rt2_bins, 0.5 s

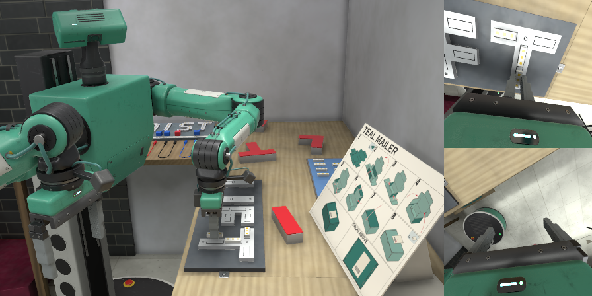R 405 -563 222, 0 0 -100, 0 -100 0, 110. L 493 -183 52, 0 0 -100, 29 -96 0, 11. Base. Camera 862 -1034 606, -35 87 -34, 93 35 -4

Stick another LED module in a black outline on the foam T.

0 128 128 128 128 128 128 0 127 127 113 128 128 128 238 128 128 128
